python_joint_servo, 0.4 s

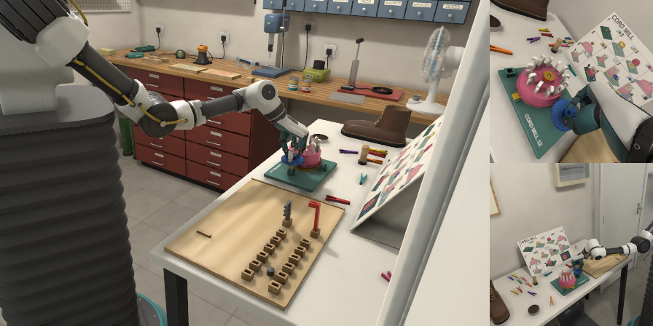R joints 37 -10 59 -32 -65 40, 642 -197 88, 4 -2 -100, 86 -51 4, 7, tips 16 31 124, 17 61 125, 7 45 63, -10 43 56, -22 42 51. Torso joints 459. Base. Camera 2 -951 535, 47 76 -45, 86 -50 5
arm.servo_j([0.648, -0.171, 1.034, -0.559, -1.132, 0.701])
arm.gripper.move(0.007)
arm.move_thumb(0.016, 0.031, 0.124)
arm.move_index(0.017, 0.061, 0.125)
arm.move_middle(0.007, 0.045, 0.063)
arm.move_ring(-0.010, 0.043, 0.056)
arm.move_little(-0.022, 0.042, 0.051)
torso.move(0.459)
base.move(0.000, 0.000, 0.000)

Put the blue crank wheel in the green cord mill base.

arm.servo_j([0.640, -0.165, 1.017, -0.554, -1.096, 0.706])
arm.gripper.move(0.000)
arm.move_thumb(0.018, 0.047, 0.119)
arm.move_index(0.018, 0.046, 0.120)
arm.move_middle(0.007, 0.045, 0.062)
arm.move_little(-0.021, 0.041, 0.052)
base.move(0.000, 0.000, 0.001)
